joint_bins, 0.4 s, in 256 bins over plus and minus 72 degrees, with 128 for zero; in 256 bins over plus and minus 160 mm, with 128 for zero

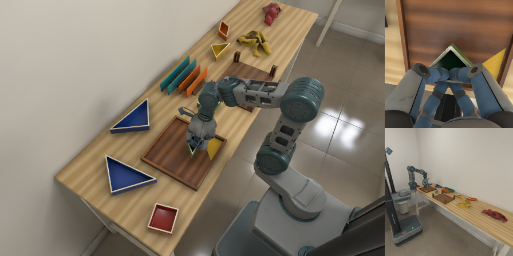R joints 6 -15 -7 126 -16 57 144, 495 86 107, 3 15 -99, -52 -84 -14, 6, tips 0 -12 156, 12 0 156, 0 13 156, -13 0 156. Torso joints 576. Base. Camera 163 541 963, 38 -47 -80, -76 -65 2

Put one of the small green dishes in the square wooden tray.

126 128 128 130 130 126 132 0 128 128 128 128 128 128 128 128 128 128 128 128 128 128 128 128
